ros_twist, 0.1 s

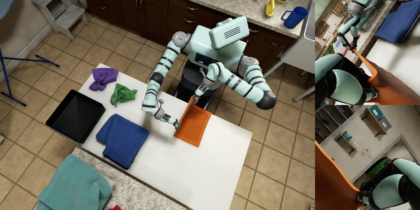R 641 0 1040, 8 60 -79, 10 79 61, 0, tips 14 36 104, 19 42 105, 4 35 104. L 432 28 1048, 15 3 -99, -97 22 -14, 0, tips 13 -34 104, 18 -42 105, 3 -42 106. Base. Camera 927 10 2014, -34 -16 -93, -45 89 1

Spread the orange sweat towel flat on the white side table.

right_twist: {linear: {x: -0.003, y: -0.145, z: -0.127}, angular: {x: -0.11, y: 0.02, z: 0.06}}
right_gripper: {position: 0.000}
right_thumb: {thumb_x: 0.000, thumb_y: 0.000, thumb_z: 0.000}
right_index: {index_x: 0.000, index_y: 0.000, index_z: 0.000}
right_middle: {middle_x: 0.000, middle_y: 0.000, middle_z: 0.000}
left_twist: {linear: {x: 0.009, y: -0.141, z: -0.129}, angular: {x: -0.05, y: 0.02, z: -0.08}}
left_gripper: {position: 0.000}
left_thumb: {thumb_x: 0.000, thumb_y: 0.000, thumb_z: 0.000}
left_index: {index_x: 0.000, index_y: 0.000, index_z: 0.000}
left_middle: {middle_x: 0.000, middle_y: 0.000, middle_z: 0.000}
cmd_vel: {linear: {x: 0.000, y: 0.000}, angular: {z: 0.00}}
